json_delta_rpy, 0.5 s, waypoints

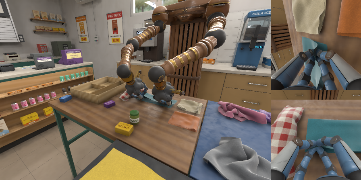R 669 -106 30, -64 0 -77, 54 71 -45, 3, tips 0 -12 176, 16 -2 173, 1 10 174, -10 1 174. L 666 92 34, -64 0 -77, 54 71 -45, 2, tips 0 12 182, 12 -1 183, 1 -10 184, -12 3 184. Base. Camera 1377 333 391, -77 -53 -36, -56 83 -2

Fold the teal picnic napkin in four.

{"right": {"position": {"x": 9.1, "y": 0.7, "z": 1.8}, "rotation": {"roll": -0.1, "pitch": -1.7, "yaw": 0.0}, "grip": 0.14, "thumb": {"thumb_x": 0.0, "thumb_y": -11.7, "thumb_z": 3.5}, "index": {"index_x": 7.5, "index_y": 1.6, "index_z": 6.4}, "middle": {"middle_x": -1.3, "middle_y": 13.0, "middle_z": 4.7}, "ring": {"ring_x": -13.1, "ring_y": -1.1, "ring_z": 4.4}}, "left": {"position": {"x": 4.4, "y": 0.2, "z": -1.0}, "rotation": {"roll": 0.2, "pitch": -1.3, "yaw": 0.0}, "grip": 0.05, "thumb": {"thumb_x": 0.0, "thumb_y": 3.2, "thumb_z": -4.2}, "index": {"index_x": 1.9, "index_y": 1.3, "index_z": -6.9}, "middle": {"middle_x": -1.2, "middle_y": -5.6, "middle_z": -7.8}, "ring": {"ring_x": -2.2, "ring_y": -3.9, "ring_z": -8.8}}}
